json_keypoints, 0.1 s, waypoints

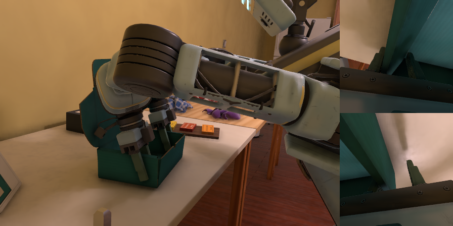R 481 -105 814, -36 -2 -93, 6 -100 -1, 46. L 466 140 814, -36 -2 -93, 6 -100 0, 46. Base. Camera 197 850 1135, 28 -94 -21, -95 -30 6
{"right": {"points": [523.8, -103.0, 926.6, 479.0, -72.0, 814.7, 482.8, -137.6, 814.3]}, "left": {"points": [509.0, 141.7, 925.6, 467.8, 106.7, 813.6, 463.9, 172.4, 813.8]}, "base": [0.0, 0.0, 0.000]}

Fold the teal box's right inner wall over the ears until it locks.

{"right": {"points": [521.4, -98.7, 926.7, 476.9, -68.0, 814.6, 480.6, -133.6, 814.4]}, "left": {"points": [509.7, 146.1, 925.3, 468.0, 111.4, 813.4, 464.1, 176.9, 813.7]}, "base": [0.1, 0.1, 0.001]}
